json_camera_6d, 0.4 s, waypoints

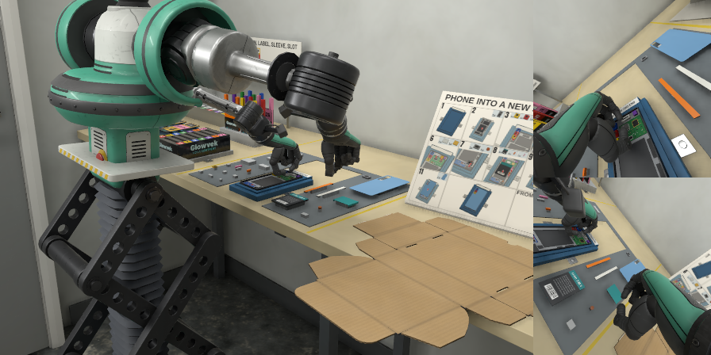R 159 -3 1344, 2 94 33, 43 -31 85, 2, tips 17 34 107, 18 60 108, 6 43 75, -10 40 66, -21 39 60. L 57 -9 1584, 9 91 40, -73 33 -60, 6, tips 18 -32 106, 18 -62 108, 7 -44 73, -10 -40 64, -22 -40 56. Base. Camera 522, -1 -95 -32
{"right": {"position": [0.159, -0.003, 1.344], "rotation": [-0.904, -0.127, 0.408, 0.427, -0.305, 0.851], "gripper": 0.002, "thumb": [0.017, 0.034, 0.107], "index": [0.018, 0.060, 0.108], "middle": [0.006, 0.043, 0.075], "ring": [-0.010, 0.040, 0.066], "little": [-0.021, 0.039, 0.060]}, "left": {"position": [0.057, -0.009, 1.584], "rotation": [0.675, 0.240, -0.697, -0.732, 0.329, -0.596], "gripper": 0.006, "thumb": [0.018, -0.032, 0.106], "index": [0.018, -0.062, 0.108], "middle": [0.007, -0.044, 0.073], "ring": [-0.010, -0.040, 0.064], "little": [-0.022, -0.040, 0.056]}, "base": [0.000, 0.000, 0.000]}

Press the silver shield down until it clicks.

{"right": {"position": [0.159, -0.003, 1.344], "rotation": [-0.904, -0.127, 0.408, 0.427, -0.305, 0.851], "gripper": 0.003, "thumb": [0.017, 0.033, 0.107], "index": [0.018, 0.059, 0.108], "middle": [0.006, 0.044, 0.074], "ring": [-0.009, 0.040, 0.066], "little": [-0.021, 0.039, 0.060]}, "left": {"position": [0.067, -0.009, 1.595], "rotation": [0.674, 0.243, -0.697, -0.738, 0.267, -0.620], "gripper": 0.009, "thumb": [0.018, -0.030, 0.106], "index": [0.017, -0.064, 0.108], "middle": [0.006, -0.044, 0.073], "ring": [-0.010, -0.040, 0.066], "little": [-0.022, -0.040, 0.059]}, "base": [0.000, 0.000, 0.000]}
